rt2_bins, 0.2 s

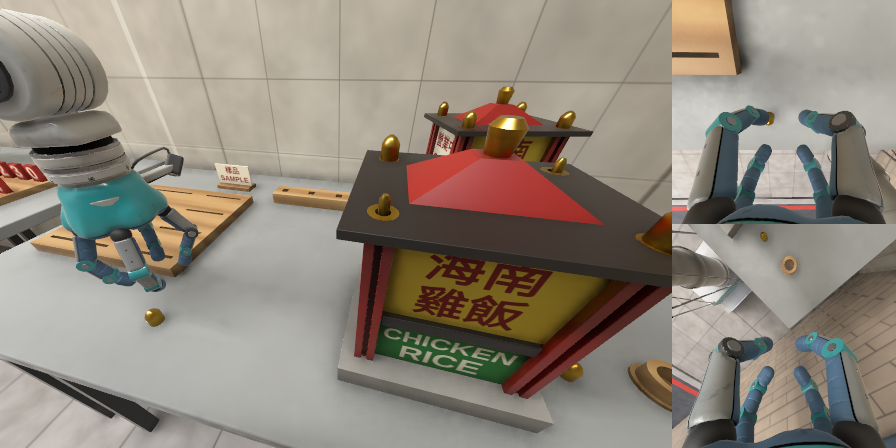R 271 -397 321, 0 0 -100, 8 -100 0, 37, tips 0 -25 123, 25 0 124, 0 25 123, -25 0 123. L 301 302 94, 0 -1 -100, 74 -67 0, 46, tips 0 30 123, 30 0 123, 0 -29 123, -30 0 123. Base. Head 15 35. Camera 162 23 307, 79 21 -57, 26 -97 0

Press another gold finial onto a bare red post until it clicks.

0 128 128 128 128 128 128 181 128 128 128 128 128 128 128 128 128 128 128 128 114 138 112 128 128 128 162 128 128 128 128 128 128 128 128 128 128 128 128 128 128 128 128 128
